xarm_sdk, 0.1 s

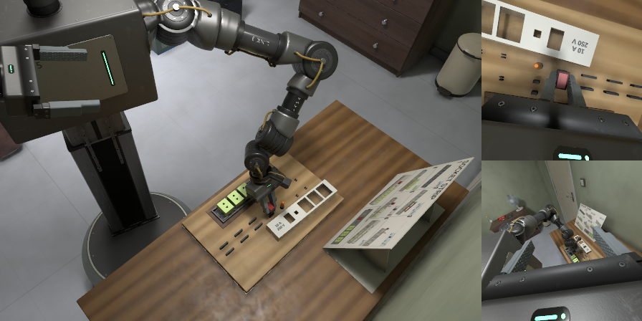R 311 23 692, 7 95 -29, 99 -10 -8, 110. L 382 407 64, 36 10 -93, 28 -96 0, 21. Camera 862 21 1157, -51 29 -81, 45 89 3
right.set_servo_cartesian([310.7, 22.8, 691.8, -164.3, -72.4, 69.5])
right.set_gripper_position(850)
left.set_servo_cartesian([382.1, 407.1, 63.5, 179.8, -21.8, 16.3])
left.set_gripper_position(161)

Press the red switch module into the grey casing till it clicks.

right.set_servo_cartesian([310.3, 22.7, 691.9, -164.3, -72.4, 69.5])
left.set_servo_cartesian([361.3, 411.8, 76.3, 179.8, -21.8, 16.2])
left.set_gripper_position(0)
